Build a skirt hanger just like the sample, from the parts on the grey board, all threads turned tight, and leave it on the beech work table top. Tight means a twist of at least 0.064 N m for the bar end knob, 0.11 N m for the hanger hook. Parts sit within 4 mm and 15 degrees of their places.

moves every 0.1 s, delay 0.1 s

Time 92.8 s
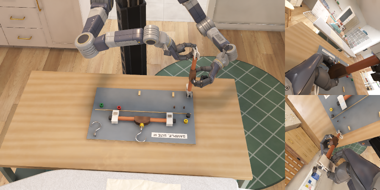C549 R558734526595504532497600496024t515528624i524567625m507566625r490543556l478542551e443724526 L562772518402517495491475596034t515478624i523428625m506430624r490457556l478458551e596775622

Lt501487497i500507499m500506498
hold
R501502501
hold
R501502501
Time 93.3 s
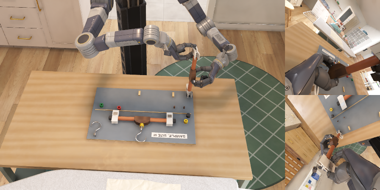C549 R558734526595504532497600496024t515528624i524567625m507566625r490543556l478542551e443724526 L562772517402517495491475596034t515479624i524428625m507430624r490457556l478458551e596775622

R502502501t500512497i499494498m499492497
Rt501500500i500499500m500499500
Rt500499500i500502500m500501500
R501501501t500498500i500503500m500503500
Rt500497500i500504500m500504500
Rt500493500i500507500m500508500r500499502l500499501
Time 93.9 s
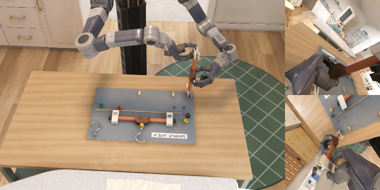C549 R558734526595504532497600496029t516525624i524569625m507569626r490543556l478542551e443724526 L562772517402517495491475596034t515479624i524428625m507430624r490457556l478458551e596775622

Ri500505500m500506500r500496504l501498505
Rr500499505l500499504
Ri500501500r500499503l501498504
Rr500501504l500499504
R498501500l501499504
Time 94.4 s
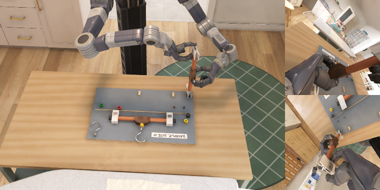C549 R558734526595504532497600496042t515518624i524575625m507575626r490541561l479539556e443724526 L562772518402517495491475596034t515479624i524428625m507430624r490457556l478458551e596775622

R492501498r500501503l500501503
R486502495499499500500r500500502l500500502
R481503491496496500500l500500501
R483507487491491500500t500503500m499498499r500499502
R490514484485485499500t500511498i500496499m499494498r500499500l501500499
